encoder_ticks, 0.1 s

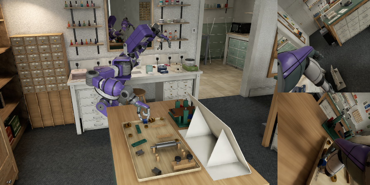R joints 120 132 -101 114 98 -40 -47, 264 -567 887, 9 -29 -95, 95 30 0, 8, tips 15 31 124, 16 64 125, 7 44 71, -10 41 63. L joints 148 78 -64 112 85 -114 47, 402 381 1205, 0 0 -100, -94 -34 0, 96, tips 15 12 123, 21 -106 124, 4 -106 125, -13 -107 122. Torso joints 373. Base. Camera 375 -1795 1580, -11 92 -37, 99 11 -2
3408,3548,902,3351,3165,1591,1509,8,15,31,124,16,64,125,7,44,71,-10,41,63,3730,2930,1318,3321,3012,752,2585,96,15,12,123,21,-106,124,4,-106,125,-13,-107,122,373,0,0,2048

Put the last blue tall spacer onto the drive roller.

3408,3549,902,3351,3165,1591,1510,0,20,70,103,23,24,103,7,44,67,-10,41,60,3730,2930,1318,3321,3012,753,2585,96,15,12,123,21,-106,124,4,-106,125,-13,-107,122,373,0,0,2048
